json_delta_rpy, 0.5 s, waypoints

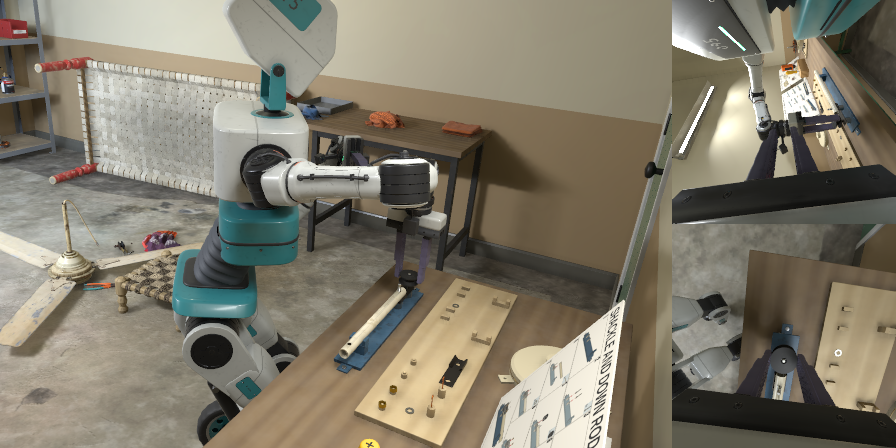R 394 -182 67, 1 2 -100, 79 -61 0, 46. L 318 38 245, 5 -100 0, 0 0 -100, 24. Base. Camera -31 -1369 701, 18 91 -38, 98 -17 6

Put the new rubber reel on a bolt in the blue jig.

{"right": {"position": {"x": 0.0, "y": -0.1, "z": -16.6}, "grip": 0.31}, "base": {"forward": -0.1, "left": 0.0, "turn_left": 0.0}}
